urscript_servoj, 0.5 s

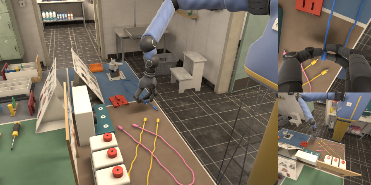R joints 73 73 -103 121 -64 -29 -65, 549 -472 70, 15 -8 -99, -94 -32 -12, 7, tips 0 -16 157, 15 12 160, -15 14 160. Torso joints 874. Base. Camera 900 581 764, -26 -83 -49, -96 30 0
servoj([1.2713, 1.2699, -1.7908, 2.1120, -1.1138, -0.5004, -1.1286])
rq_move(244)
set_thumb([0.000, -0.016, 0.157])
set_index([0.015, 0.012, 0.160])
set_middle([-0.015, 0.014, 0.160])
set_torso([0.874])
set_base([0.000, 0.000, 0.0000])

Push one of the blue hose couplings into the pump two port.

servoj([1.3175, 1.2106, -1.8054, 2.2218, -1.1629, -0.9150, -1.2437])
rq_move(255)
set_thumb([0.000, 0.001, 0.148])
set_index([0.015, -0.003, 0.151])
set_middle([-0.015, -0.002, 0.152])
set_torso([0.875])
set_base([0.000, 0.000, -0.0001])
